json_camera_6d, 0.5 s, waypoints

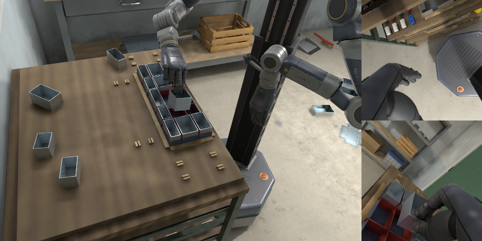R -12 -99 928, -6 93 36, 33 36 -87, 0, tips 15 39 124, 25 50 126, 7 52 125, -10 43 56, -22 42 51. L 316 -49 1074, 48 31 82, 59 -81 -4, 96, tips 15 12 123, 21 -106 124, 4 -106 125, -13 -107 122, -28 -104 102. Base. Camera 1576, 6 -71 -70
{"right": {"position": [-0.012, -0.099, 0.928], "rotation": [0.942, -0.063, 0.331, 0.331, 0.362, -0.871], "gripper": 0.000, "thumb": [0.015, 0.039, 0.124], "index": [0.025, 0.050, 0.126], "middle": [0.007, 0.052, 0.125], "ring": [-0.010, 0.043, 0.056], "little": [-0.022, 0.042, 0.051]}, "left": {"position": [0.316, -0.049, 1.074], "rotation": [-0.651, -0.503, 0.569, 0.590, -0.807, -0.038], "gripper": 0.096, "thumb": [0.015, 0.012, 0.123], "index": [0.021, -0.106, 0.124], "middle": [0.004, -0.106, 0.125], "ring": [-0.013, -0.107, 0.122], "little": [-0.028, -0.104, 0.102]}, "base": [0.000, 0.000, 0.000]}

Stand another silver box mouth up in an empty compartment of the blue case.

{"right": {"position": [-0.015, -0.080, 0.941], "rotation": [0.949, -0.047, 0.312, 0.306, 0.374, -0.875], "gripper": 0.000, "thumb": [0.018, 0.054, 0.119], "index": [0.022, 0.042, 0.123], "middle": [0.006, 0.045, 0.121], "ring": [-0.010, 0.044, 0.055], "little": [-0.021, 0.041, 0.052]}, "left": {"position": [0.317, -0.049, 1.074], "rotation": [-0.651, -0.502, 0.570, 0.589, -0.807, -0.038], "gripper": 0.096, "thumb": [0.015, 0.012, 0.123], "index": [0.021, -0.106, 0.124], "middle": [0.004, -0.106, 0.125], "ring": [-0.013, -0.107, 0.122], "little": [-0.028, -0.104, 0.102]}, "base": [0.000, 0.000, 0.000]}
